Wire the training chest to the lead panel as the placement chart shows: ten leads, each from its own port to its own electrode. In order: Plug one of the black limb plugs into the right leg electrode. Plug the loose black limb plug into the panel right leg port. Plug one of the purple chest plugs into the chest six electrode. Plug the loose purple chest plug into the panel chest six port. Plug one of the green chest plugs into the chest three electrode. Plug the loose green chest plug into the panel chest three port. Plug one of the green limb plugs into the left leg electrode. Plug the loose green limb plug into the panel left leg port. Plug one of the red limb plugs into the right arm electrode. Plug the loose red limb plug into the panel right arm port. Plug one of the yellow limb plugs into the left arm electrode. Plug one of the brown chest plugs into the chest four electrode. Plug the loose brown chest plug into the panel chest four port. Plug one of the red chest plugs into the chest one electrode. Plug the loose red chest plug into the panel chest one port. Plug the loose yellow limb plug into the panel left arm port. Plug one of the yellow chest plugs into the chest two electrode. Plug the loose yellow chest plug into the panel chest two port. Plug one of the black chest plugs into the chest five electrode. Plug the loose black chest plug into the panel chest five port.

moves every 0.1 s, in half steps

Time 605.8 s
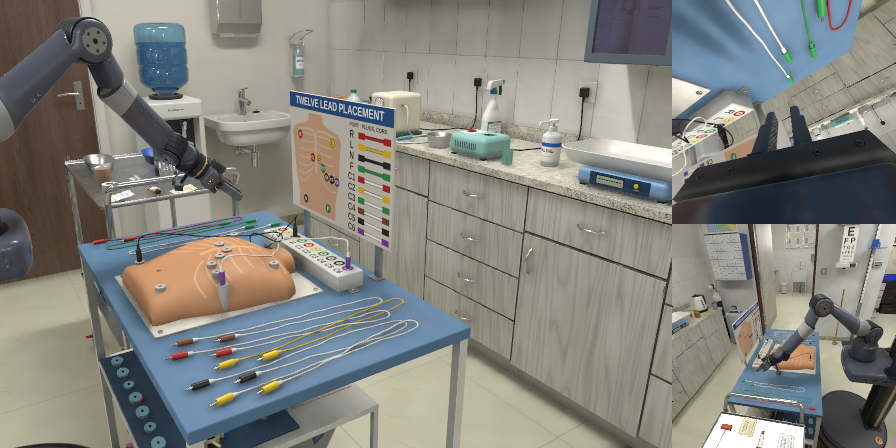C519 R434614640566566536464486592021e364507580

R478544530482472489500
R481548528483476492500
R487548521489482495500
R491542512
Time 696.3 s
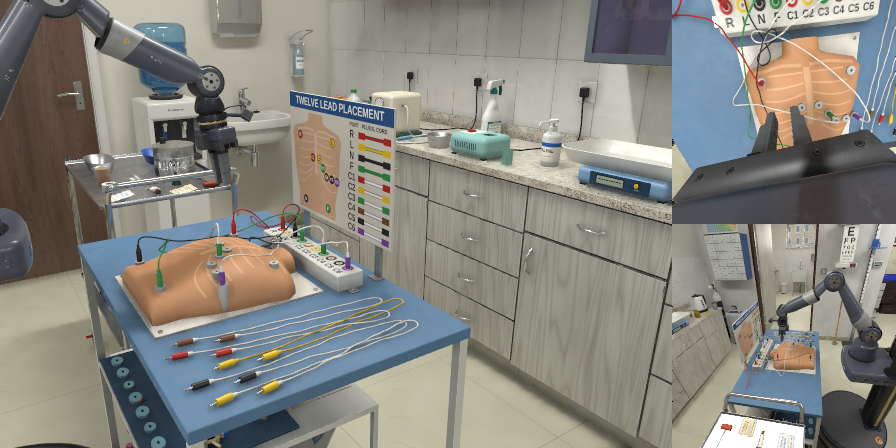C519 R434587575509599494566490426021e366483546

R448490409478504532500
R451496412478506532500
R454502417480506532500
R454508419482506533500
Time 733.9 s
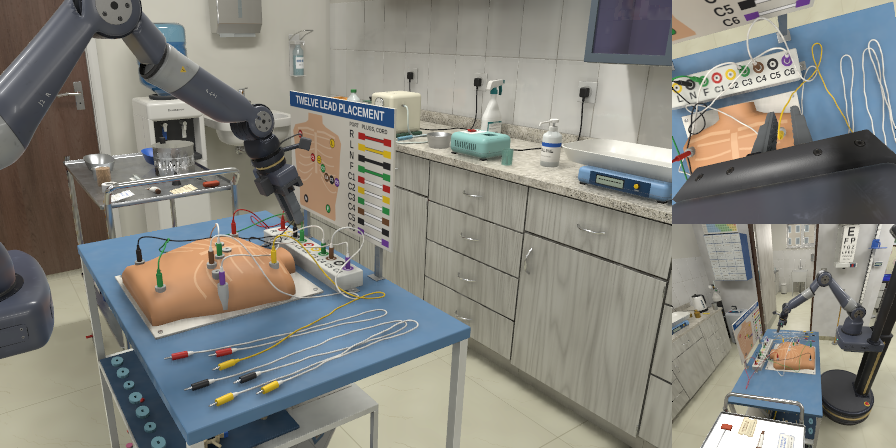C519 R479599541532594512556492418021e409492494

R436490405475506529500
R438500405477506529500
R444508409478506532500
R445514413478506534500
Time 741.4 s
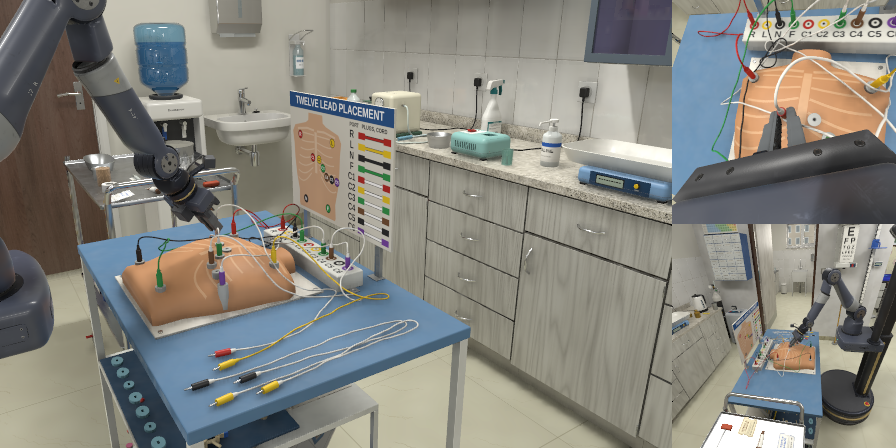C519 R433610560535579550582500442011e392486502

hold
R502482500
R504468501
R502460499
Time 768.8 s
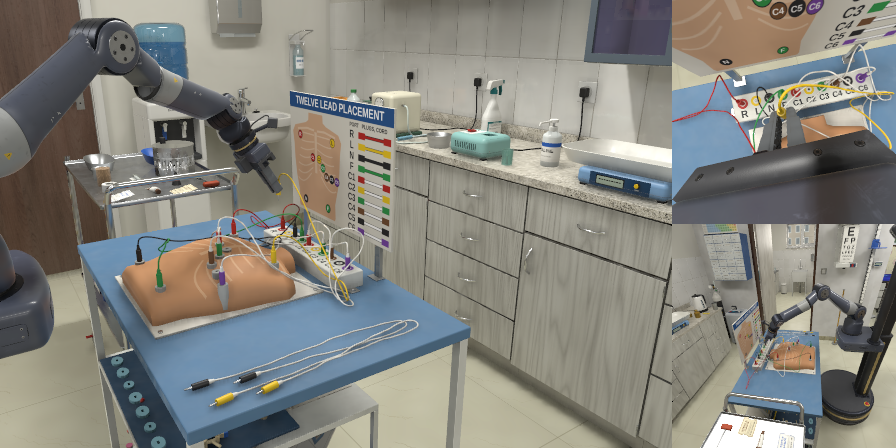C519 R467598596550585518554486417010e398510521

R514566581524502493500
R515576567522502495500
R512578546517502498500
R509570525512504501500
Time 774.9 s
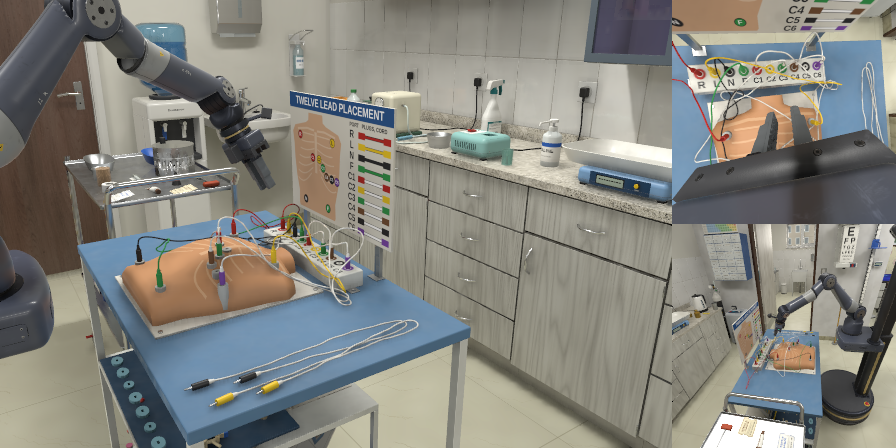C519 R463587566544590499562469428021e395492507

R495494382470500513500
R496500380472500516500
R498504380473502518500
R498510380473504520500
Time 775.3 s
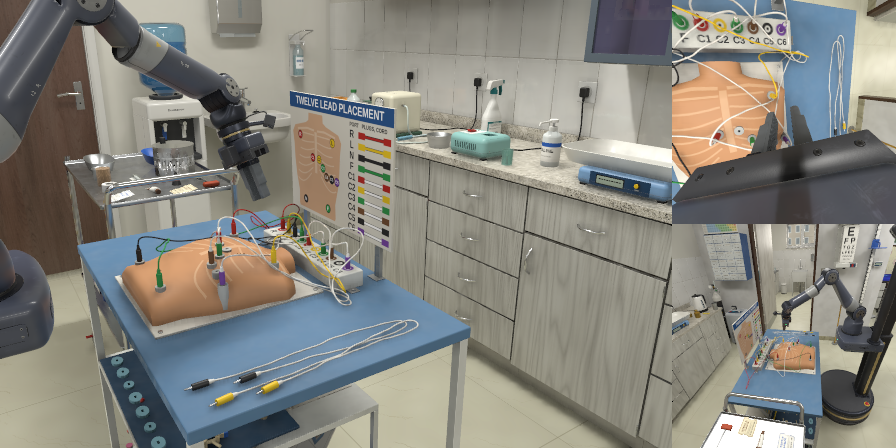C519 R462587541533592480566462435021e397487499

R499516383474504523500
R499518385476504523500
R499522385478506526500
R498526387478508526500
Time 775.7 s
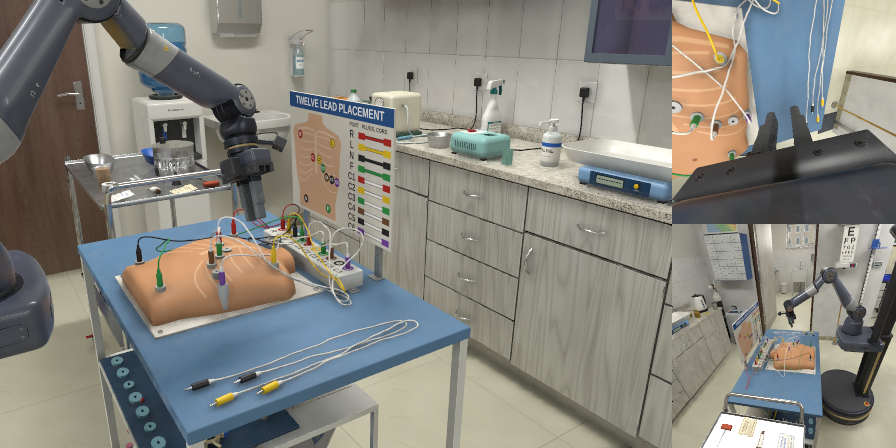C519 R462591516516591462571463440021e402486493

R500528389479508528500
R500532389483510529500
R499534391485512529500
R498538397487512530500
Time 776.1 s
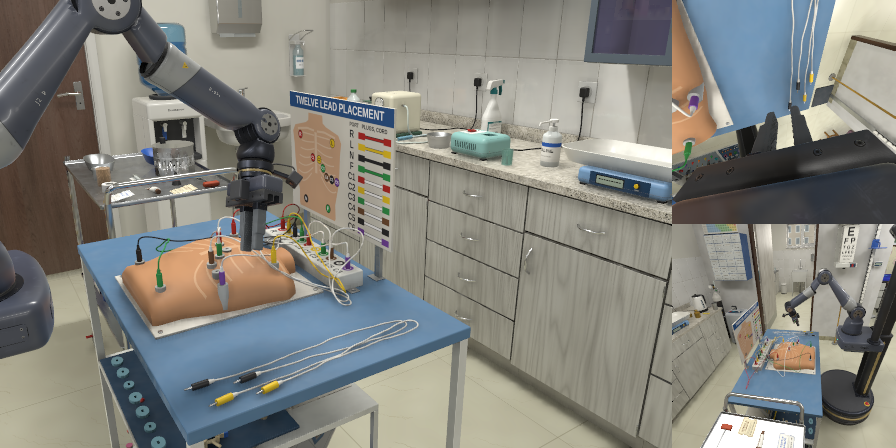C519 R462598492493586450574470439021e413491488

R500542397489514530500
R501544400491514529500
R499548401494514527500
R498550405495516528500
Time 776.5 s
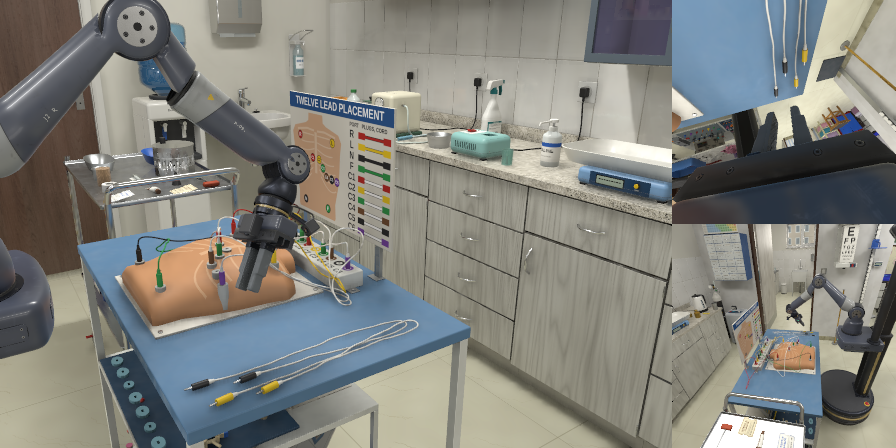C519 R462608470469578446572483433021e426501480

R498556411498516526500
R499562419500514525500
R497562434501510523500
R497558450502508517500
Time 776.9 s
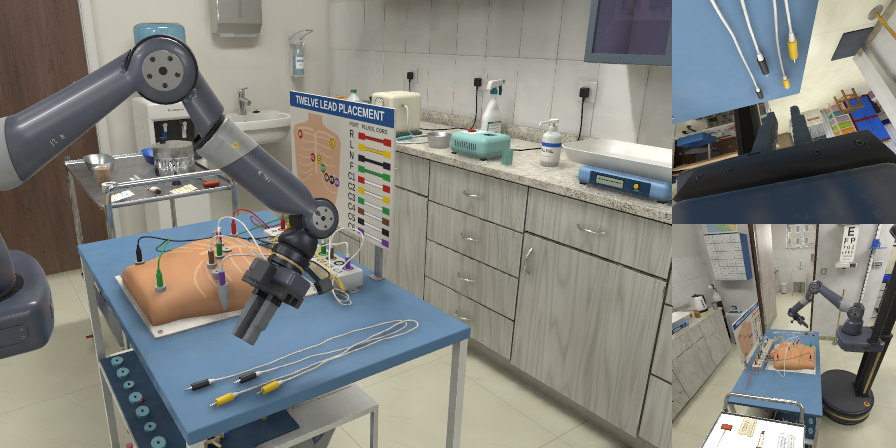C519 R462620454450571450567495426021e438517470

R496544472500504510500
R497532487499502506500
R499516496
R499504498
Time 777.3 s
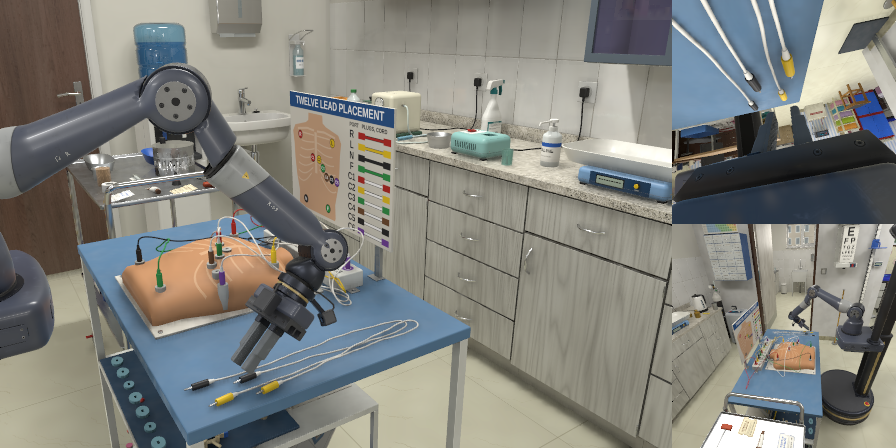C519 R462629448443567452565500424021e442525468

hold
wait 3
R498500501
hold
hold
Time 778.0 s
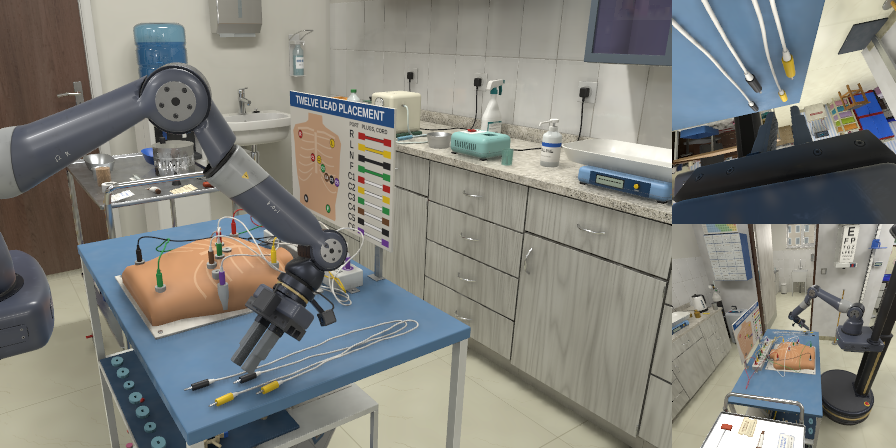C519 R462630449443567452565500424021e442525468

R498498500
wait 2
R486506489
R475516476497502503500
R468526470494502507500
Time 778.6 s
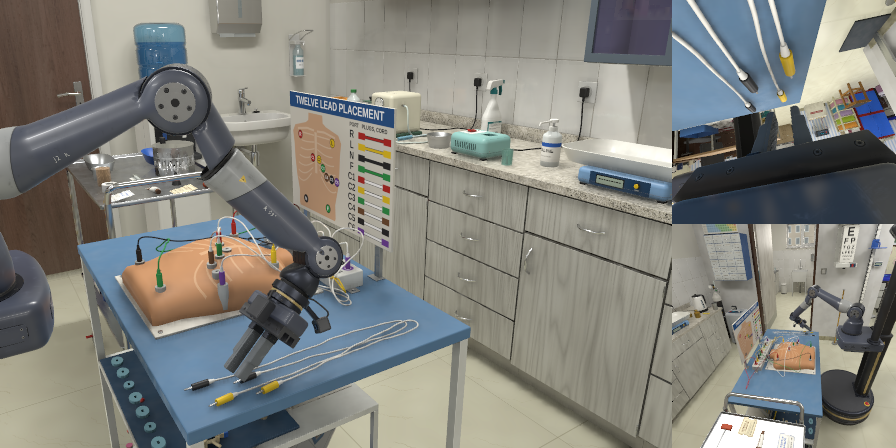C519 R458632445442565451564500423021e442525467

R470534470494502509500
R480530481495502505500
R491526494
R496518499500500500500
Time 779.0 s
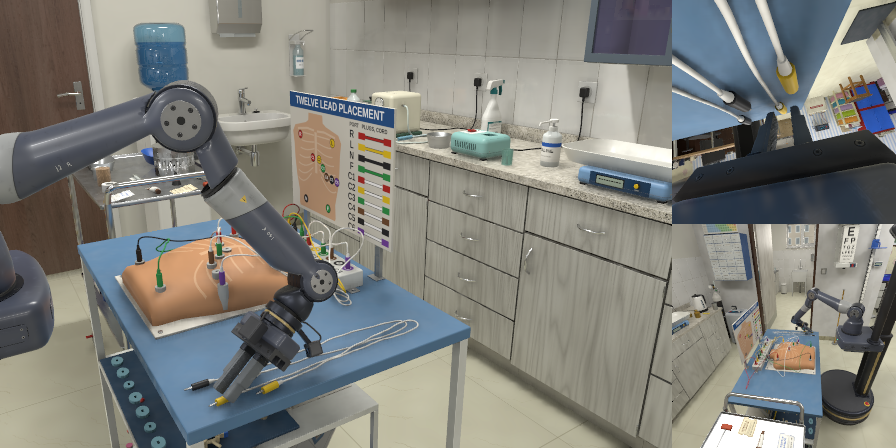C519 R455638442439562450564500423021e444531465

R498512500
R500506498
R498506500500500500479
R498502500
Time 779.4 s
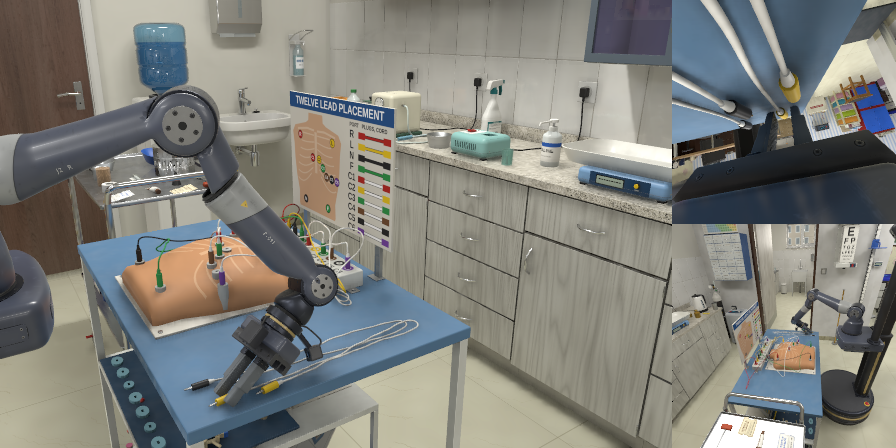C519 R455640442439561450564500423018e445533465

hold
hold
hold
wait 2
R496480501500500498500
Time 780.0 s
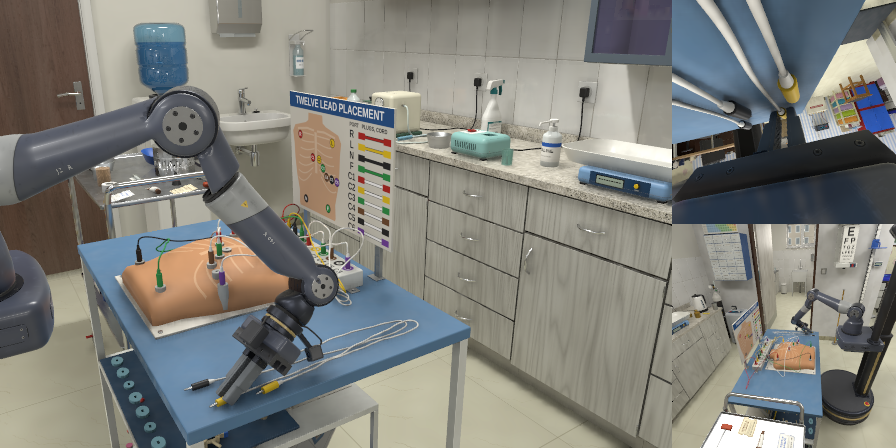C519 R455640442439561450564500423011e445533465

R495456503501500496500
R497434505496500489500
R498422508490500481500
R497414514486500474500
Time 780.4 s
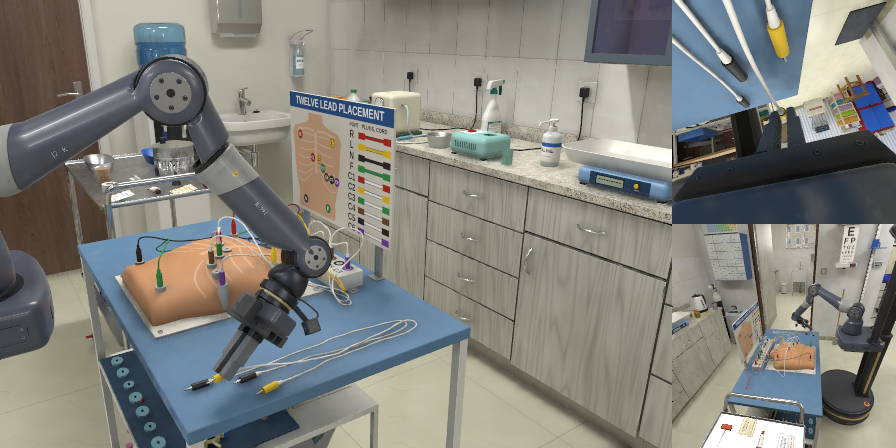C519 R455627443445565447564492423011e440519467

R493416519483500469500
R494420525484500465500
R493422531486498464500
R492428533490496465500
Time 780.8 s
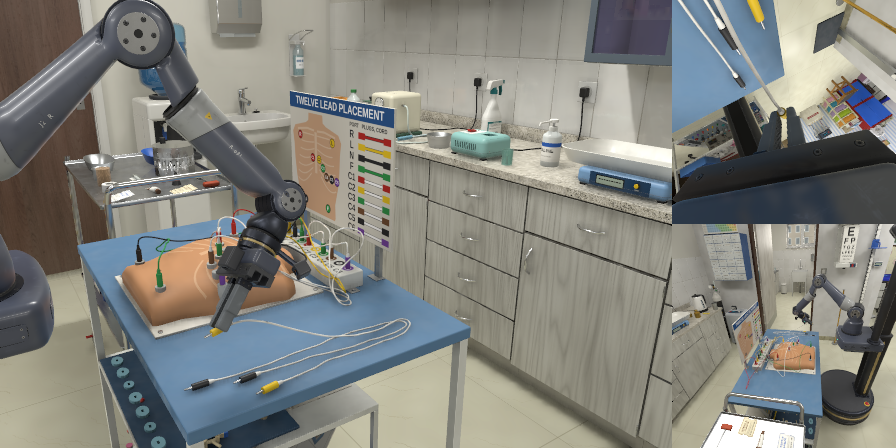C519 R454610449463570439559467426011e428500472

R491432537492496465500
R492436541494496464500
R491440545497496462500
R488444549499496463500
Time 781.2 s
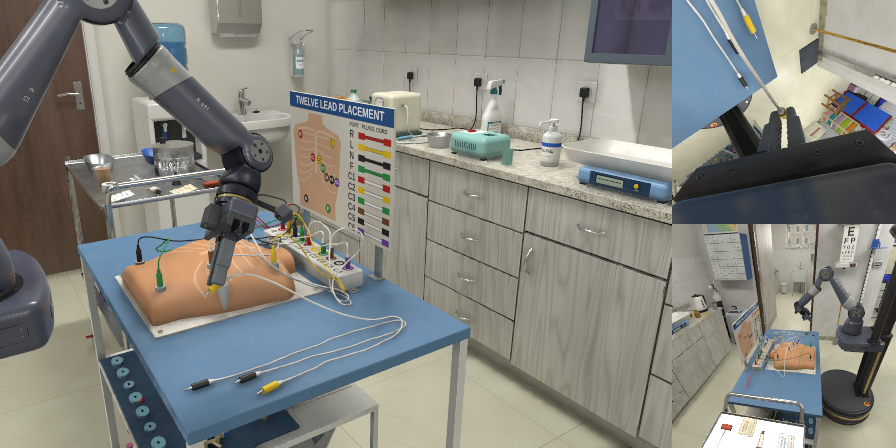C519 R452596458485575435549448430011e412486476

R488448553502494464500
R489454555505492462500
R489458557506492465500
R488462561510492465500
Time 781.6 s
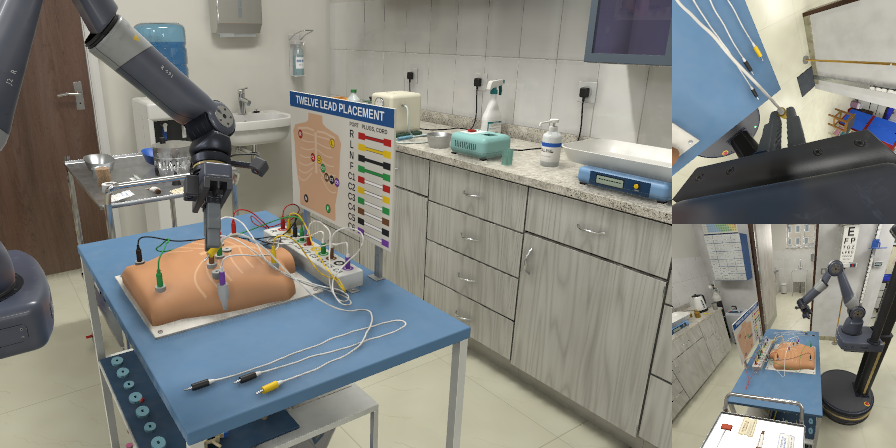C519 R450585470511577437537438431011e397476478

R487466563514494466500
R488470567517494465500
R487474571518492465500
R486480577522492468500
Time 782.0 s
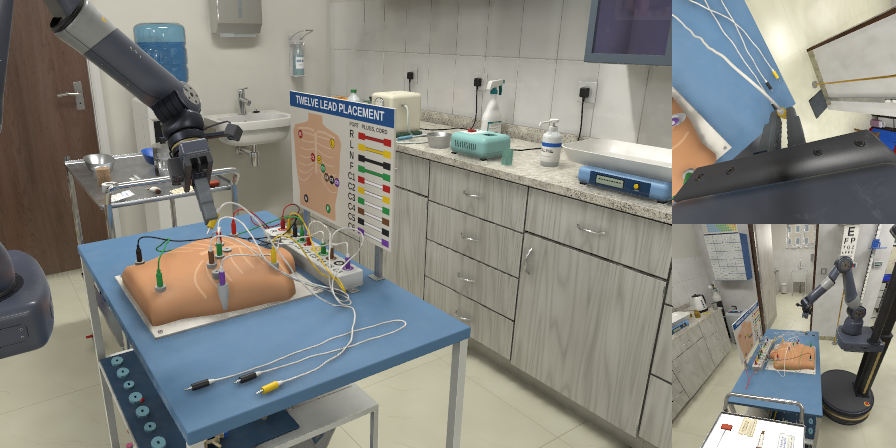C519 R447579485535578447524439425011e385471478

R485486579523494471500
R486492583527494473500
R486498585528496476500
R487506589530498478500
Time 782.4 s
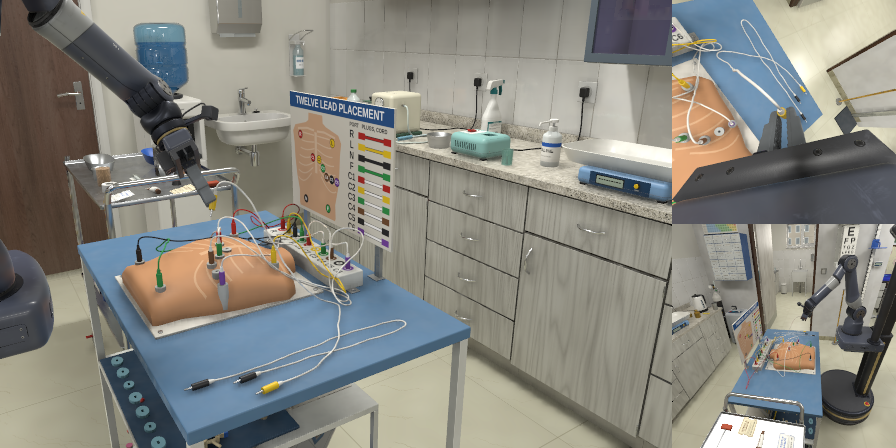C519 R444577504553577464515450415011e378469479

R486514595533498481500
R485524599535498484500
R487534600536502486500
R488546602537504490500
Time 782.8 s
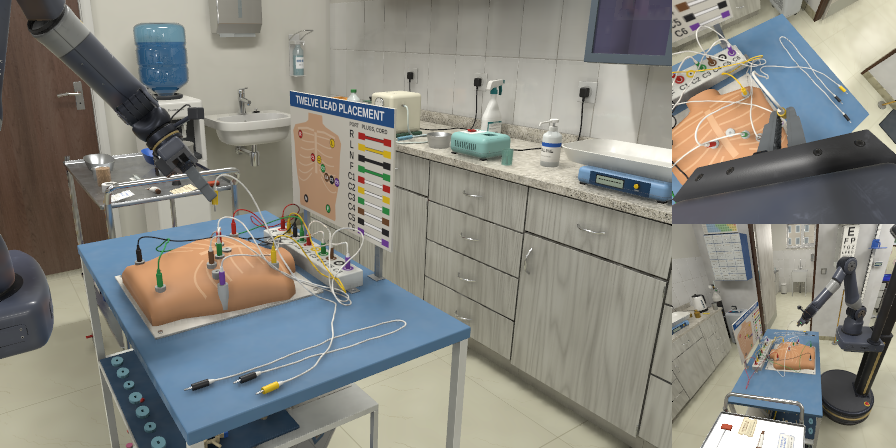C519 R441582526563576484510471405011e377472488

R489556598536506496500
R491568588533508500500
R494576579529508501500
R499576557522508503500
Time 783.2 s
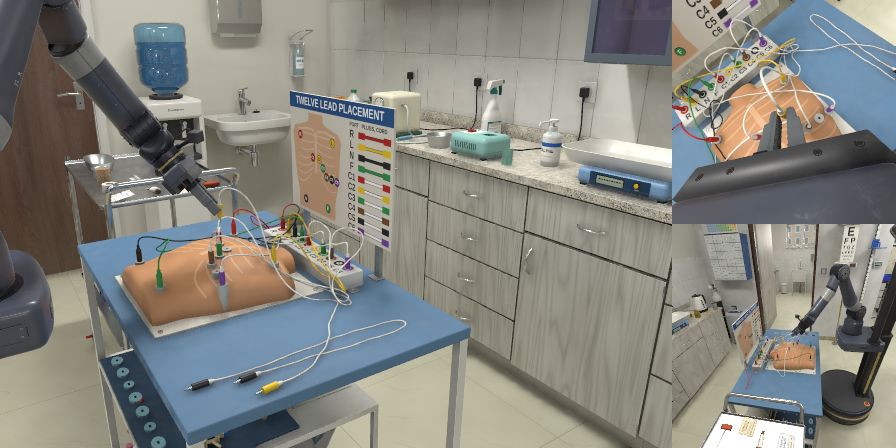C519 R439596546564577499504495400011e380482503

R501570537513508505500
R504554517
R503538507501502502500
R502518500
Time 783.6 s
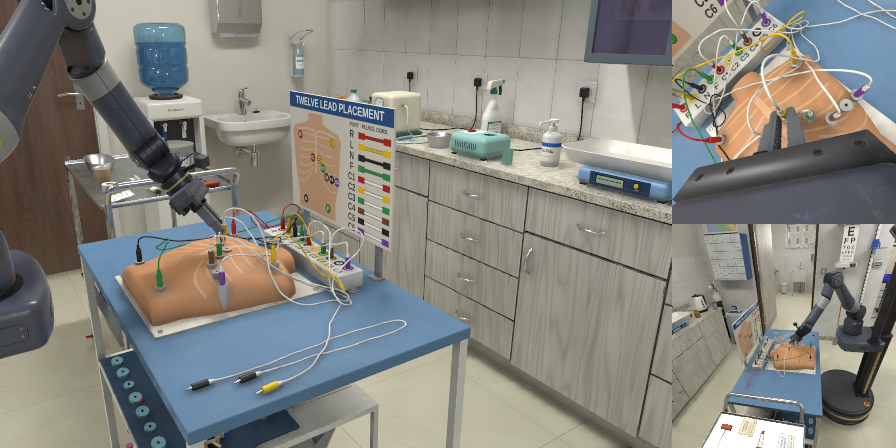C519 R439609552562579501500501400011e384490511

hold
R501498496
hold
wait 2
R501500496
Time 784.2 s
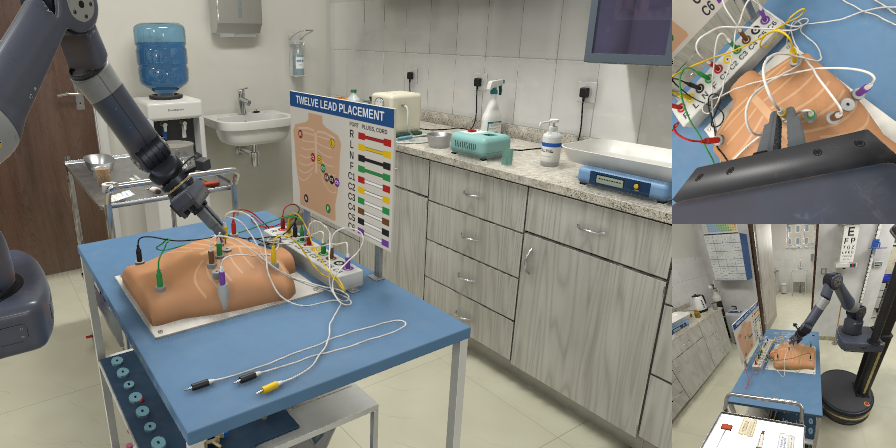C519 R439609552562579501500501400011e384491512

hold
R501498496
hold
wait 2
R513498499
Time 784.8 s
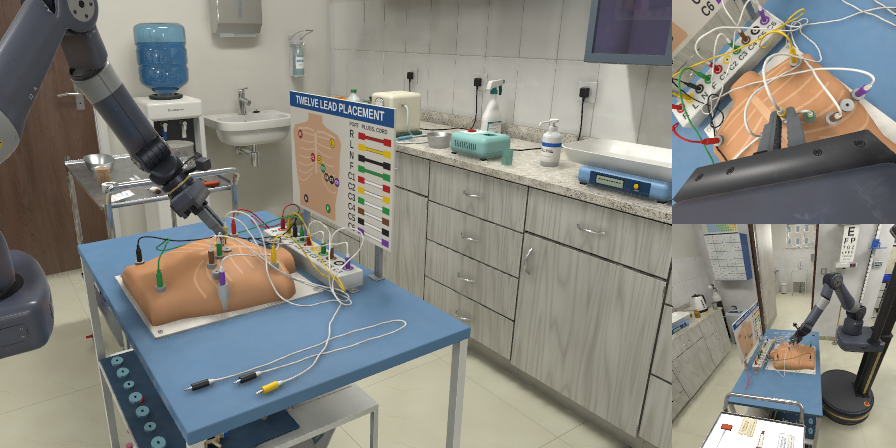C519 R439609551562579501500501400011e384491512

R525498498
R523504497
R511510498
R502510499
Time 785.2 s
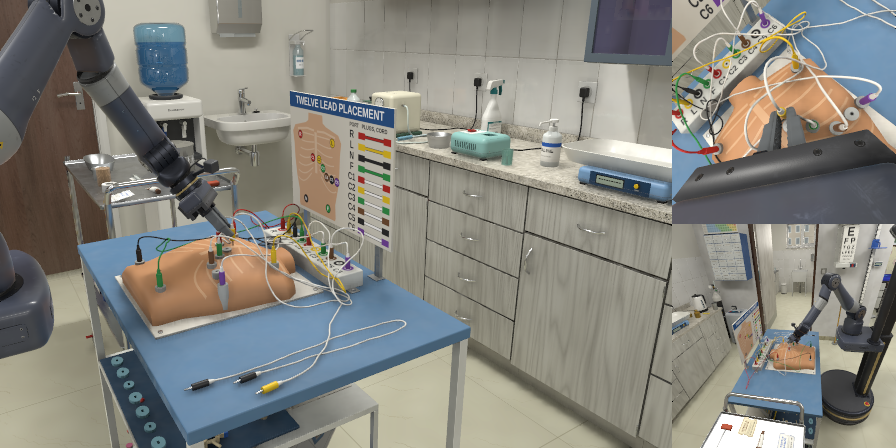C519 R444611552562579500500500400011e387492512

R496508499
R490506498500500500500
R484502498
R482500498
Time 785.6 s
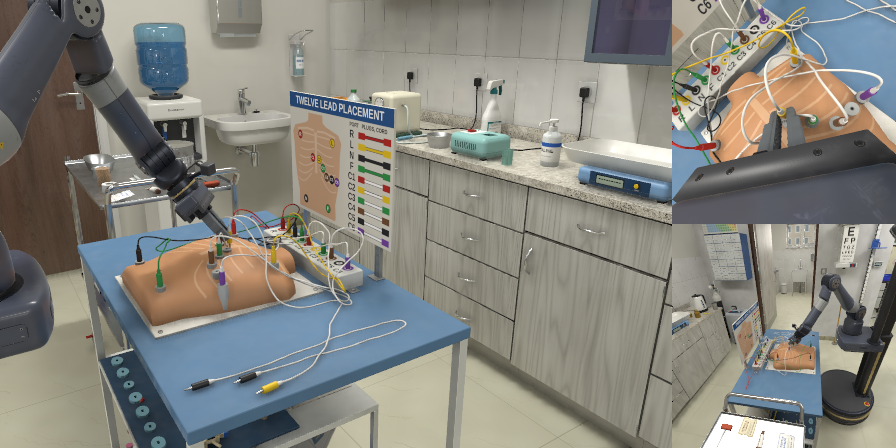C519 R441612552562579500500500400011e386493513

R484498496
R490500498
hold
R500504498
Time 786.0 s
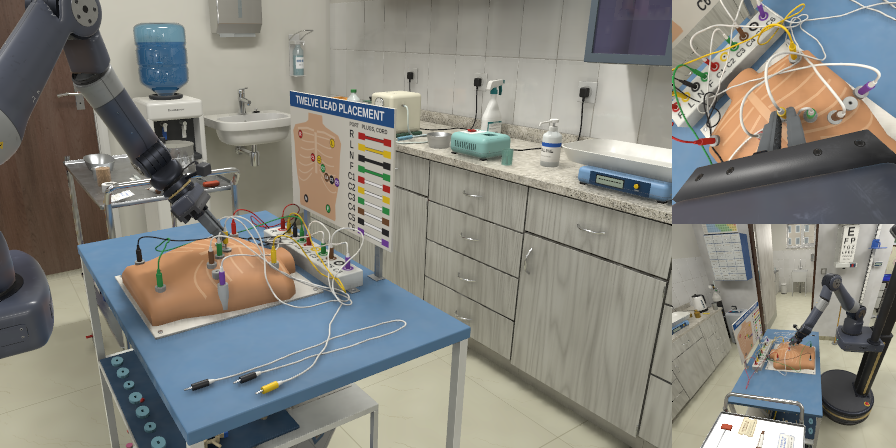C519 R439612552562579500500500400011e385493513

R503506497
R503506497
R501506496
R501506496
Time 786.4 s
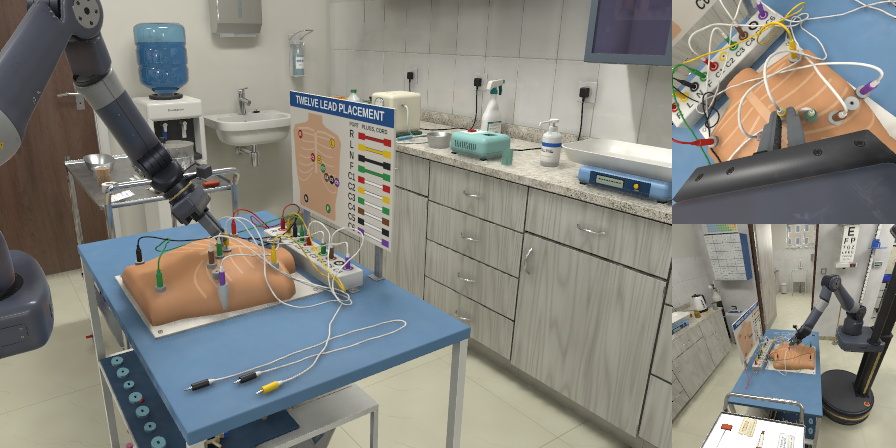C519 R440613552562579501500500400011e386493514

hold
hold
R500490498
R500476498
R501460496
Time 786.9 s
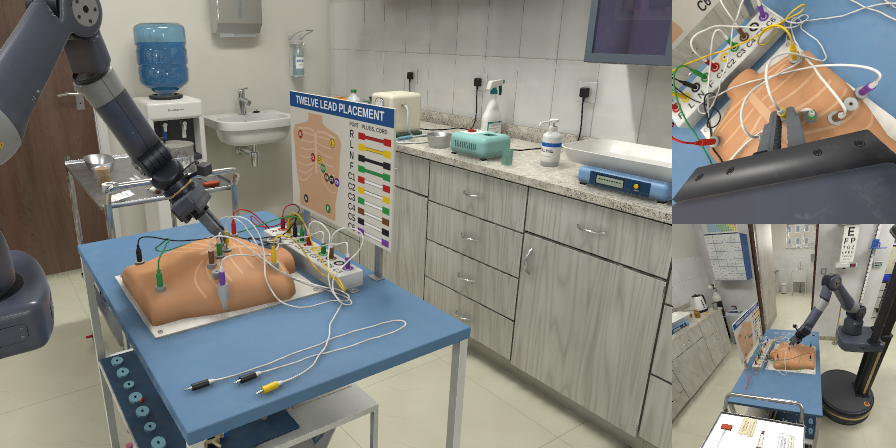C519 R440612552562579500500500400011e385492513

R499454496
R490464498
R480480499
R478500499
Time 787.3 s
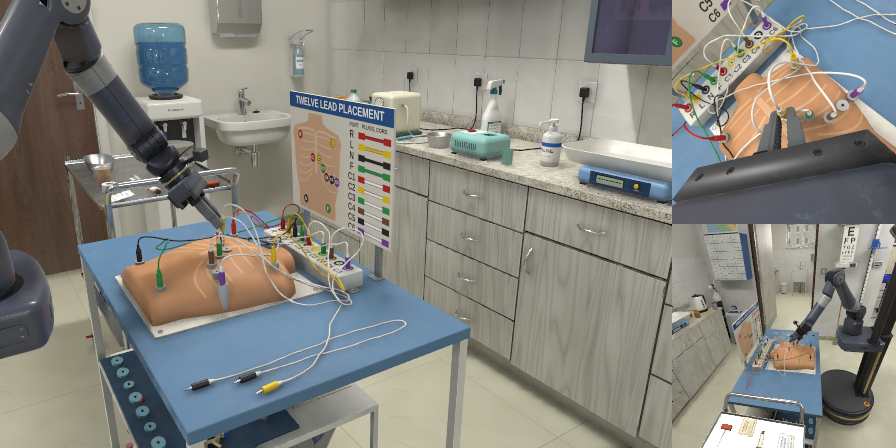C519 R438604552562579500500500400011e382487509

R480516497
R488528497
R499532498
R507528497
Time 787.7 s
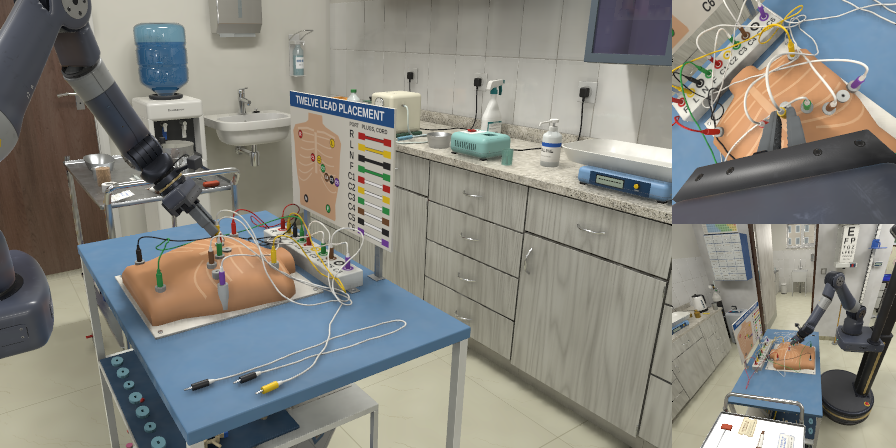C519 R435609552562579500500500400011e382490512

R513518497
R530506497
R546500498
R552500498
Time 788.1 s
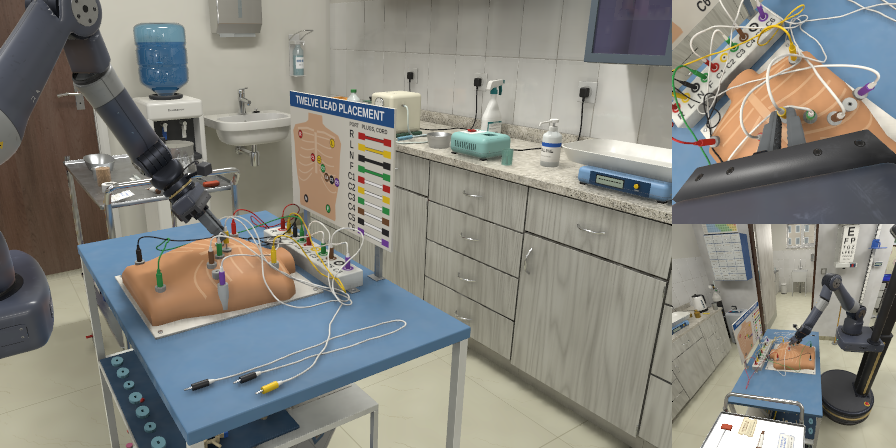C519 R440612551562579500500500400011e386493513

R552502498
R546500498
R535498498
R515494497
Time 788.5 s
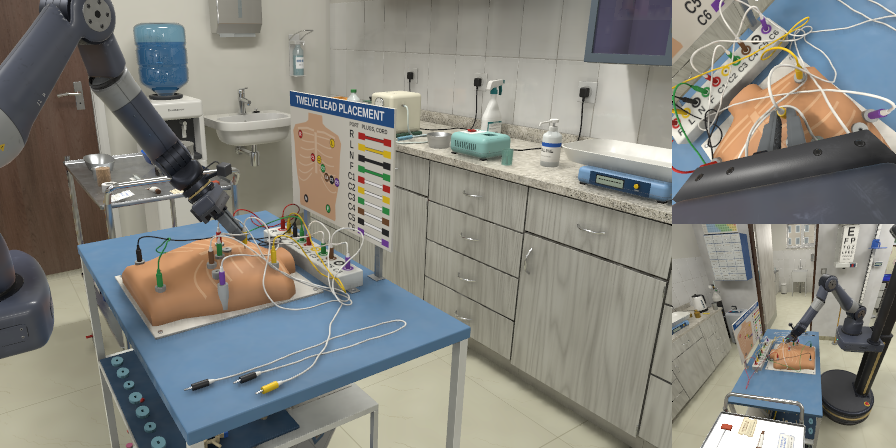C519 R451612552561579500500500400011e391495512

R492488498
R467484498
R453484497
R448490496
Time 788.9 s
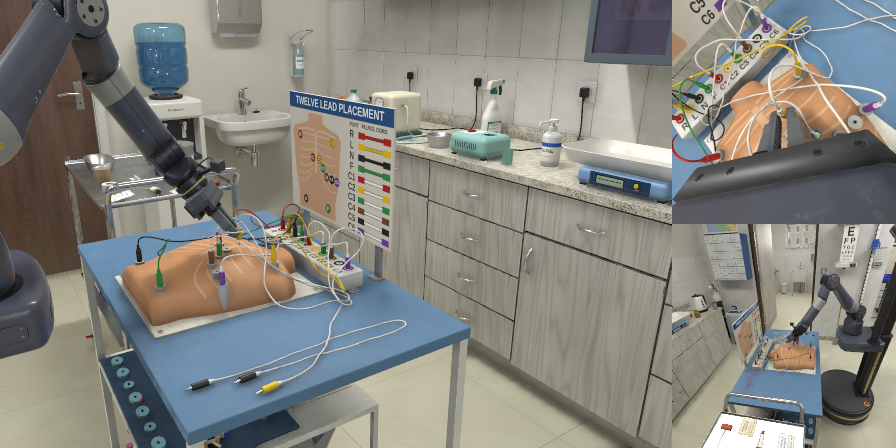C519 R446610552562579500500500400011e388492512

R453496497
R472498497
R490500498
hold
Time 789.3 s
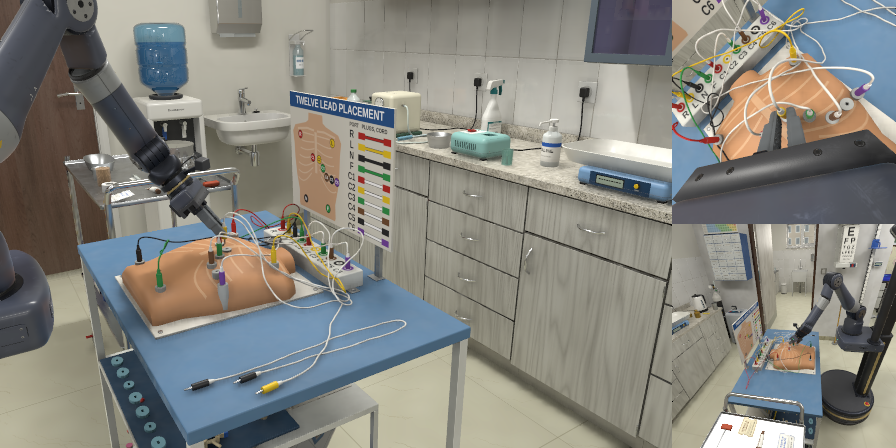C519 R439609551562579500500500400011e384491512

hold
R502502499
R504508499
R504512499
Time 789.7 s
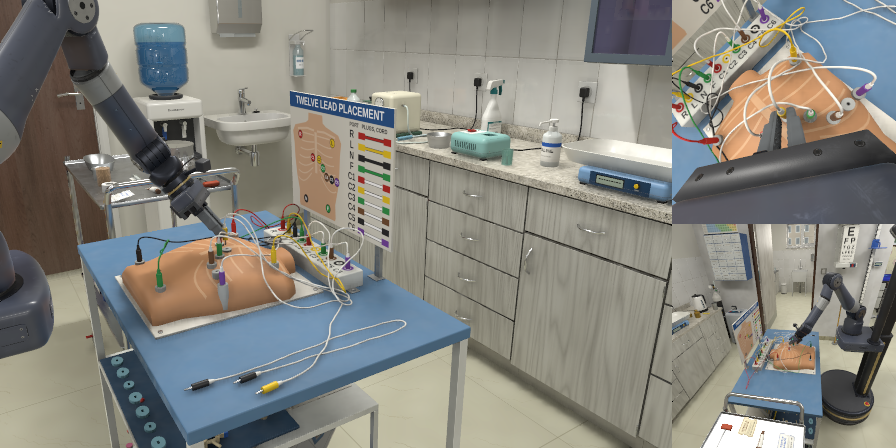C519 R439610552562579500500500400011e385491512

R500512498
R501508496
R501508496
R500508498
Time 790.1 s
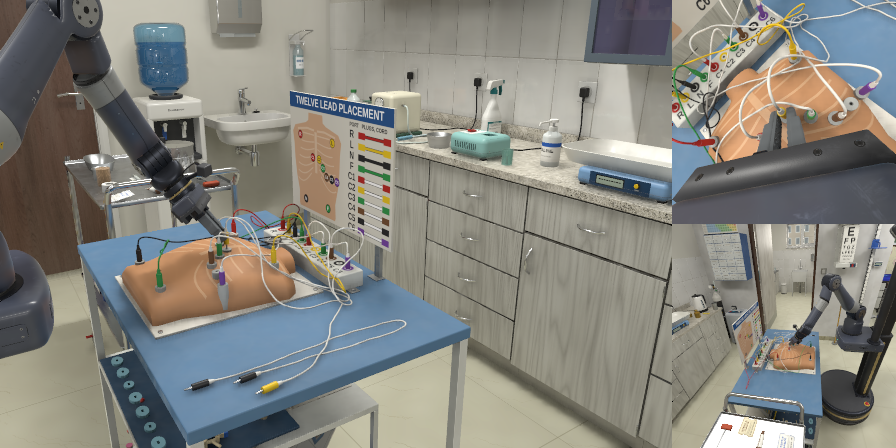C519 R440613552562579500500500400011e385493514

R500506498
hold
R502504499
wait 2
R500516498
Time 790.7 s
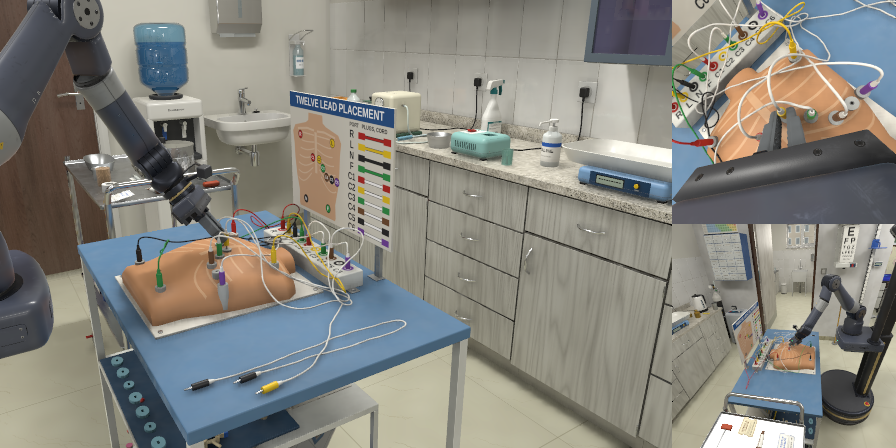C519 R440613552562579500500500400011e386494514

R499526498
R499526498
R499528498
R501524496
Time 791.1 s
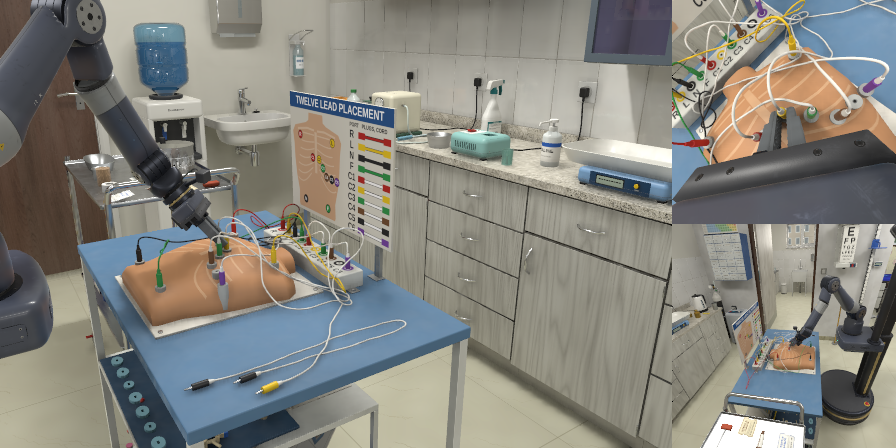C519 R440616552563577500500500400011e386496516

R501520496
R501510496
R501500496
R501498496
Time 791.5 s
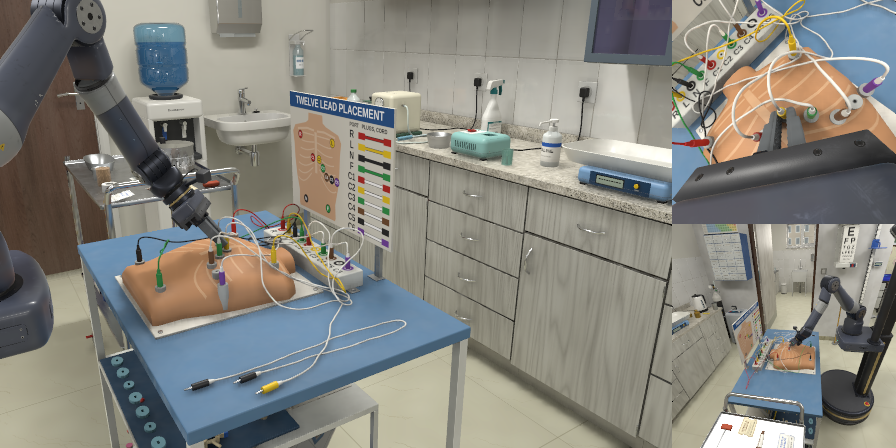C519 R440616552563578500500500400011e386495516

hold
hold
R499498498500500500510
hold
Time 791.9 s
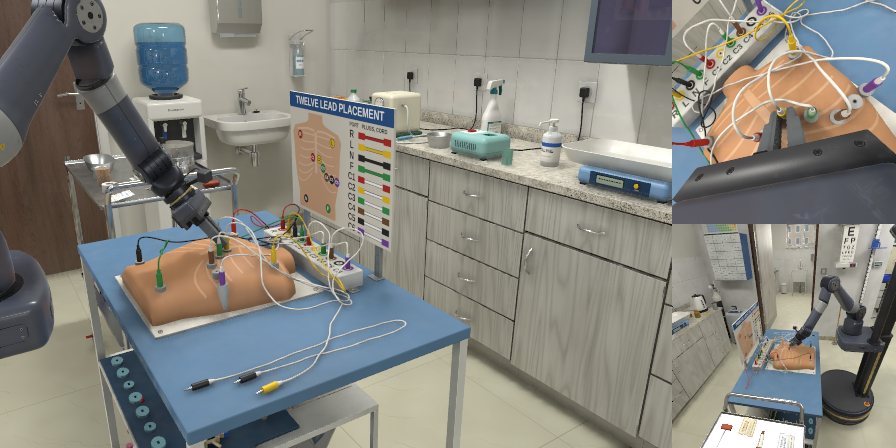C519 R440616552562579500500500400012e386495515

hold
R501498496
hold
R500498498
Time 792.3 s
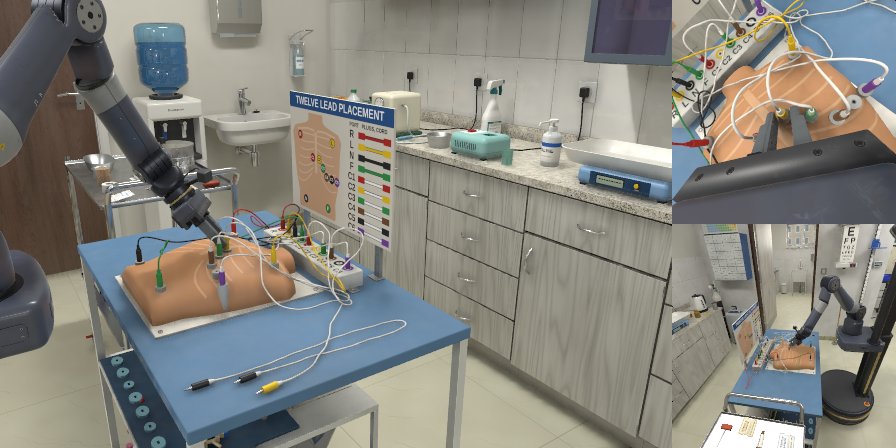C519 R440616552562579500500500400021e386495515

hold
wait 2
R497478497502500499500
R493454494503498497500
R490430491499494496500
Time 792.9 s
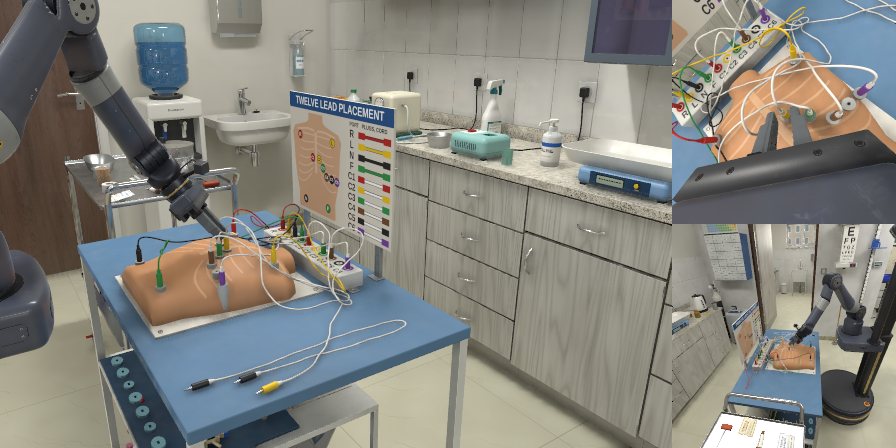C519 R439609551563578502502501400021e384491513

R489414485491490494500
R494402474481486491500
R499398461474486490500
R509406445469490493500
